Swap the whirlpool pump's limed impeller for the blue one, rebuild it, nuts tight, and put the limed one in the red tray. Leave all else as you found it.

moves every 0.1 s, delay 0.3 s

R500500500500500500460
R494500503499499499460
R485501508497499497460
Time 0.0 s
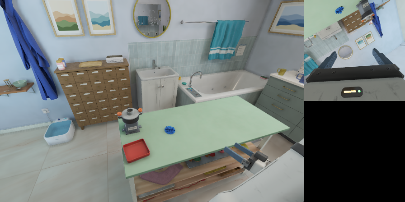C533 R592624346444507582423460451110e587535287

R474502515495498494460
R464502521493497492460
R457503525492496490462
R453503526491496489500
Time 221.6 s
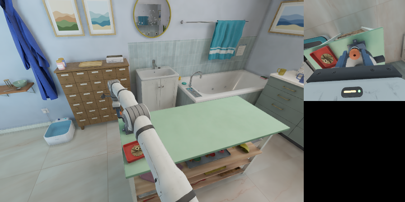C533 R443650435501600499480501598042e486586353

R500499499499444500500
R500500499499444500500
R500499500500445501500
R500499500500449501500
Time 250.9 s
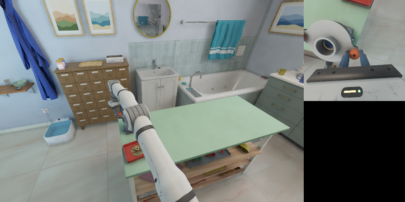C533 R443650435501600499425500434029e486586353

R500499499
hold
R500499500500497500500
R500500500500479500500
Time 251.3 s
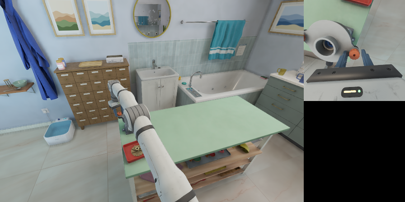C533 R443651435501600499424500435042e486586353

R500500500500460500500
R500499500500451500500
R500499500500450500500
R500500500499450500500
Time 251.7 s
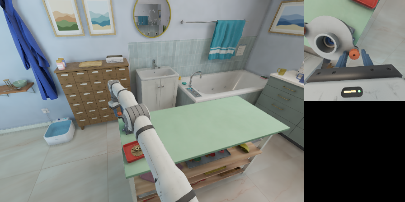C533 R443650435501600500448500415042e486586353

R500500499499450500500
R500500500500450501500
R500499500500449501500
R501499499500449500500
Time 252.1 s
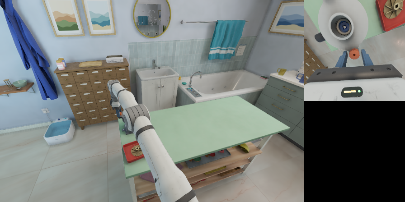C533 R443650435501600499521499402042e485586353

R500500499500450500500
R500500500500450500500
R500500500499450500500
R500500500499450500500
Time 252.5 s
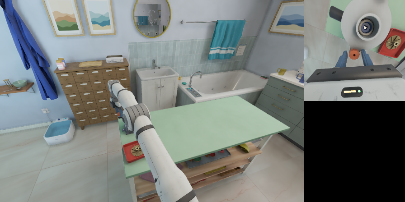C533 R443650435501600500583499444042e486585352

R500500500500450500500
R501499499500450500500
R500499499500453500500
R500500500500470500500
